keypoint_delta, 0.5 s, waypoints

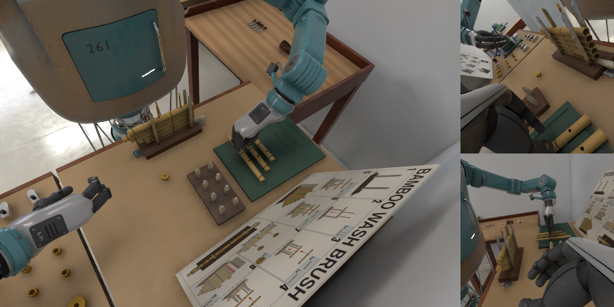R -236 453 201, -22 65 73, 96 0 29, 28, tips 15 26 124, 24 68 126, 6 68 125. L 83 527 371, 0 100 0, 83 0 56, 5, tips 15 -32 124, 15 -61 126, 6 -43 74. Base. Camera 586, 7 84 54, 100 -9 0

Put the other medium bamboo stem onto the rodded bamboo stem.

R500500500t500500500i500500500m500500500 L502532502501500501493499497t500500500i500501500m500500500 B500500500
